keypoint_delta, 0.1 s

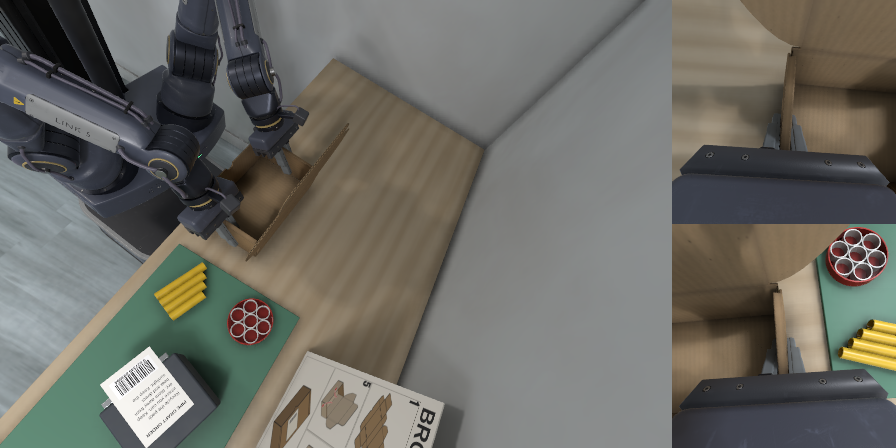R -58 647 251, 42 88 -24, -50 0 -86, 9. L 43 648 447, 43 87 -25, -50 0 -87, 9. Base. Camera 1461, 22 88 42, 97 -24 0

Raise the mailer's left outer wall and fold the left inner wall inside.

R499502499514497518494497482 L500506500491500483512500520 B500500500
